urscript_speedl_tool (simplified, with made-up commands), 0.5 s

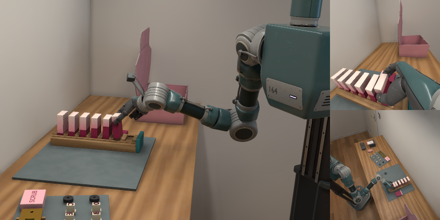R -143 473 1521, -69 71 13, 11 -8 99, 52, tips 15 14 124, 23 82 126, 6 80 125, -10 43 56, -22 41 51. Base. Camera 592, 1 28 96, 100 -5 0

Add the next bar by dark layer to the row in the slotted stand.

speedl(in_tool([-0.025, -0.005, 0.000, -0.07, 0.20, -0.05]), a=5)
rq_move(157)
set_thumb([-0.003, 0.000, -0.002])
set_index([0.000, 0.000, 0.000])
set_middle([0.000, 0.000, 0.000])
set_ring([0.000, 0.000, 0.000])
set_little([0.000, 0.000, 0.000])
set_base([0.000, 0.000, 0.000])
